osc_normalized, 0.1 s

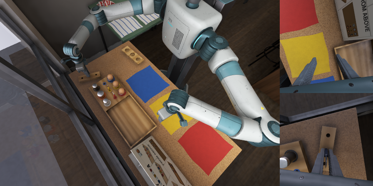R 719 -218 58, 0 -1 -100, -26 -97 1, 14. L 436 379 166, 0 -1 -100, 100 1 0, 66. Base. Camera 658 467 892, -22 -37 -91, -86 52 -1

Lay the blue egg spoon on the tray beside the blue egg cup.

[0.001, 0.002, 0.000, 0.000, 0.000, 0.000, 0.83, 0.000, 0.000, 0.000, 0.000, 0.000, 0.000, -0.04, 0.000, 0.000, 0.000]
